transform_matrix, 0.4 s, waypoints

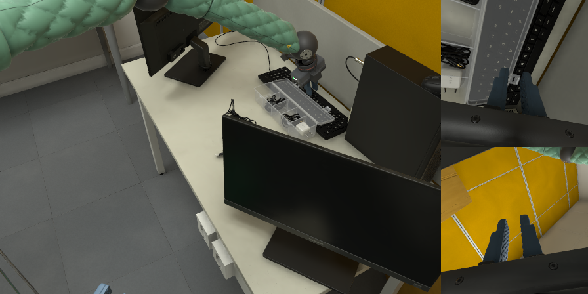R 559 47 545, 9 100 3, -99 9 11, 17. L 668 1041 116, 20 25 -95, 57 76 32, 18. Camera 742 -66 951, -25 65 -72, 95 31 -5
right matrix: -0.111 -0.990 0.091 0.559 0.039 0.087 0.995 0.047 -0.993 0.114 0.028 0.545; gripper: 0.017
left matrix: -0.798 0.568 0.202 0.668 0.603 0.759 0.247 1.041 -0.014 0.319 -0.948 0.116; gripper: 0.018

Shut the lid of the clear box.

right matrix: -0.111 -0.990 0.091 0.559 0.039 0.087 0.995 0.047 -0.993 0.114 0.029 0.545
left matrix: -0.733 0.640 0.232 0.670 0.680 0.688 0.253 1.046 0.002 0.343 -0.939 0.118; gripper: 0.015
